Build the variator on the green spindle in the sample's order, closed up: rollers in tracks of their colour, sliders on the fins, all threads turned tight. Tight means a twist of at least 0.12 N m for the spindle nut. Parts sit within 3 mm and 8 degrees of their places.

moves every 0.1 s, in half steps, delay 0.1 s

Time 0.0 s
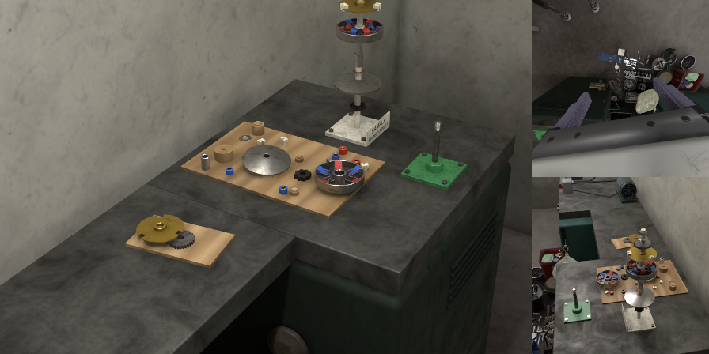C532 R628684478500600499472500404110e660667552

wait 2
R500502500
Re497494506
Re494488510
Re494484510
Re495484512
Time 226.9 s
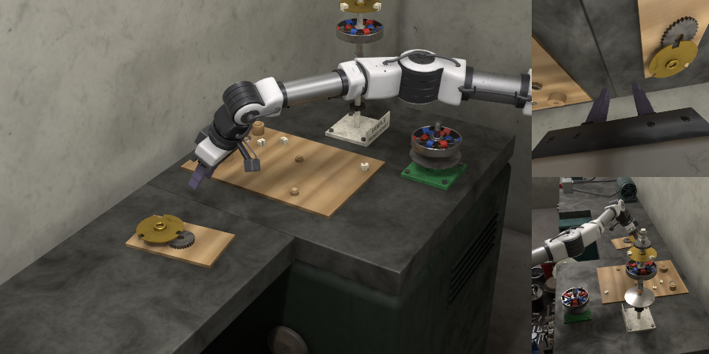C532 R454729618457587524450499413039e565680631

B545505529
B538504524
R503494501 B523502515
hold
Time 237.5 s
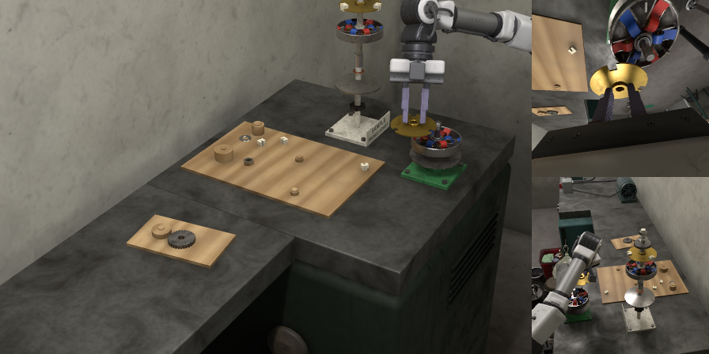C532 R567712643492588453599500484026e652691697

R535500516
R551500523497500499500
R556502525
R547504521
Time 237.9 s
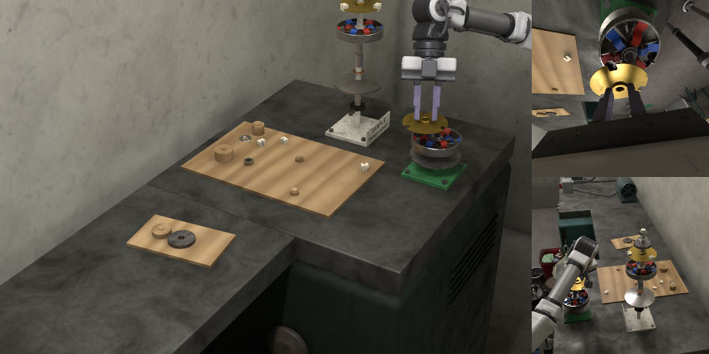C532 R575713647492588452599500484026e660692696

R534506515
R516504507
hold
hold
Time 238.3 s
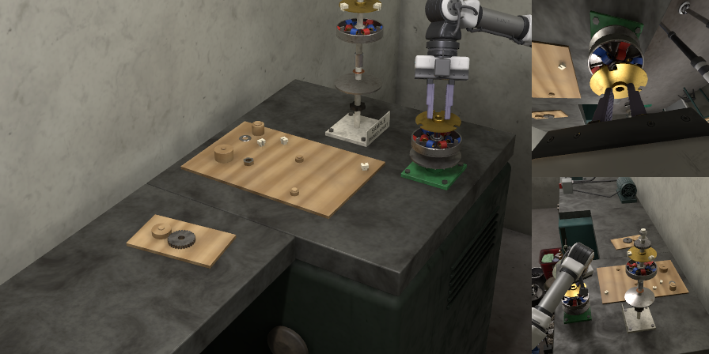C532 R581714649492588452599500484026e668695695

hold
hold
R500502500
R500504500
R501504502
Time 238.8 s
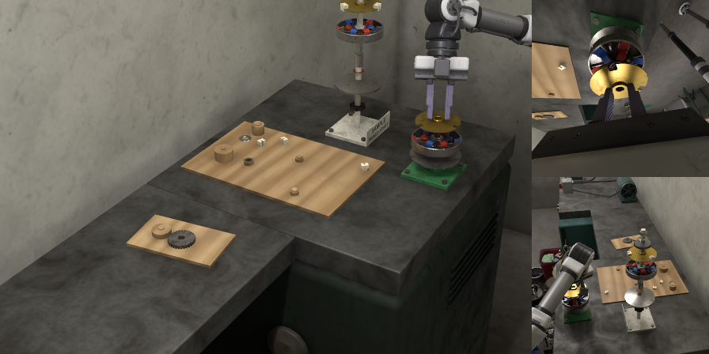C532 R581714649493588452599500484026e668695695

R501504502
R500506500
R499506498
R499506498
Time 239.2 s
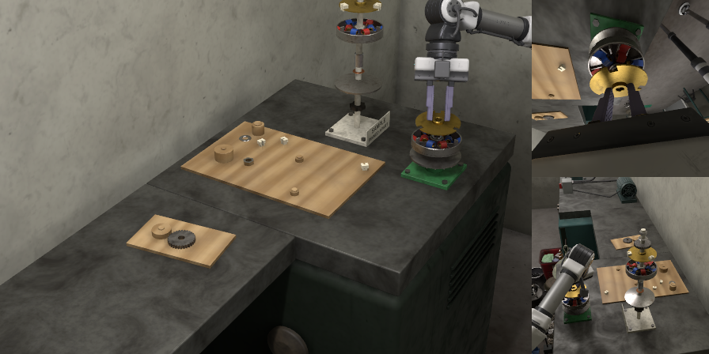C532 R581715649493588453599500484026e668695695

R499506498
R499510498
R499512498
R499512498
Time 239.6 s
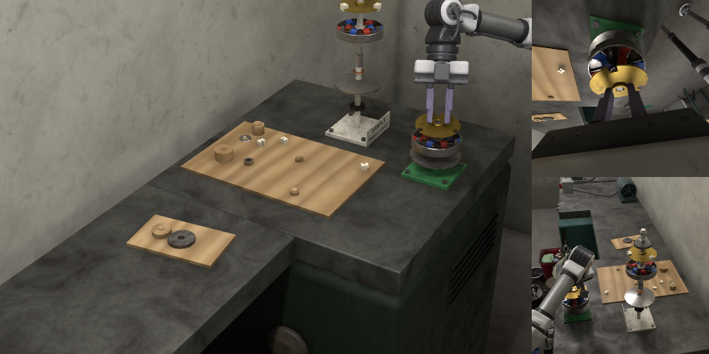C532 R581717650493588453599500484026e669696694

R499512498
R498512497
R498512497
R499512498
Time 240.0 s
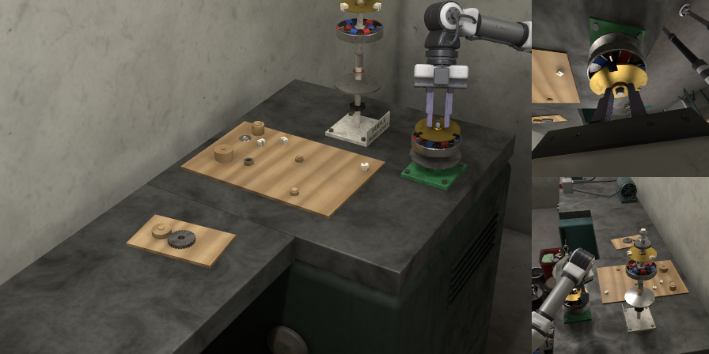C532 R581719649493588453599499484025e669697694

R499512498
R499512498e499516498
R498510497
R498508497
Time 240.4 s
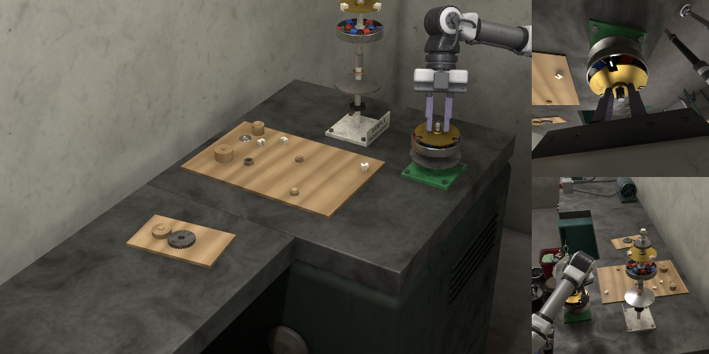C532 R581722649493588453599500484025e669700694

R499506498
R499498498
R499494498
hold
